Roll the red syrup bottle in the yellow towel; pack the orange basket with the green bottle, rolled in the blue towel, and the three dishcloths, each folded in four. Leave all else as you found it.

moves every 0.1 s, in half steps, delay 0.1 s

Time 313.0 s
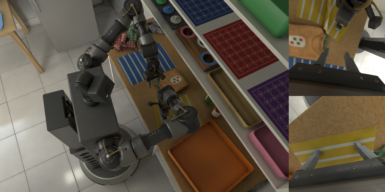C564 R533830379500600500482500598110e551727332 L518796414509598481411499454049e487703478

R492506484499492502500
R492506481499490502500
R491506478499490502500
R491506478499490502500
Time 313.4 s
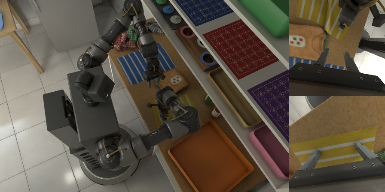C564 R531830378500600500477500597110e552727331 L518796414509598481411499454049e487703478

R492506477500490500500
R494506475500488500500
R494506475499488502500
R494506475499490502500
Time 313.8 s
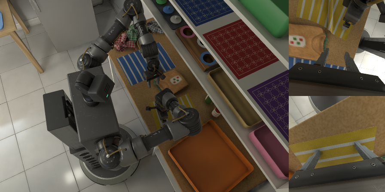C564 R530830373500600500469500595110e553726328 L518796414509598481411499454049e487703478

R493506472499490502500
R494506471500490500500
R494506471500490500500
R496506469499490502500
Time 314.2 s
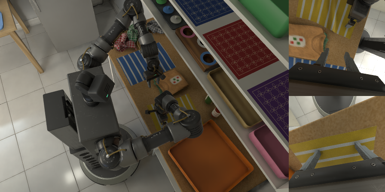C564 R529830369500600500464500593110e554726326 L518796414509598481411499454049e487703478

R497506468499490502500
R498506466499490502500
R497506468500490500500
R497506470500492500500
